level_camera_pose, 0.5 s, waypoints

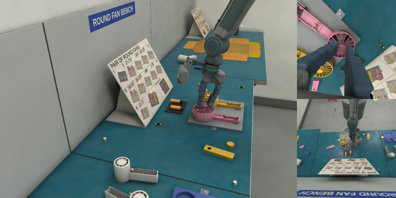R 205 518 946, -18 98 -1, -98 -18 -8, 25. Base. Camera 594, -1 46 89, 100 3 0
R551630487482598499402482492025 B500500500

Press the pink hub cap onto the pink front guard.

R551632486482598499402482492015
